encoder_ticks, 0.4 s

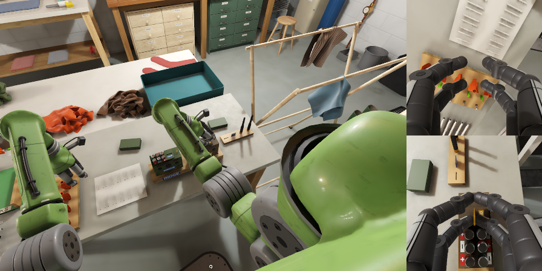R joints -3 -11 77 36 87 140 -52, 493 -325 995, -13 -60 -79, -98 18 2, 0, tips 18 -6 146, 18 7 146, -18 7 146, -18 -7 146. L joints -4 11 68 31 55 -141 69, 587 163 1019, 0 0 -100, -98 -18 0, 19, tips 18 18 146, 18 -17 146, -18 -18 147, -18 17 147. Torso joints 778. Base. Camera 98 -41 1618, 52 -34 -78, -54 -84 0
2014,1923,2926,2463,3042,3640,1459,0,18,-6,146,18,7,146,-18,7,146,-18,-7,146,2004,2177,2818,2399,2674,441,2836,19,18,18,146,18,-17,146,-18,-18,147,-18,17,147,778,0,0,2048

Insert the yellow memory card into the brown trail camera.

2014,1922,2926,2463,3042,3640,1458,11,18,-14,146,18,14,146,-18,14,146,-18,-14,146,2004,2176,2818,2399,2674,441,2836,19,18,18,146,18,-17,147,-18,-17,147,-18,18,147,778,0,0,2048
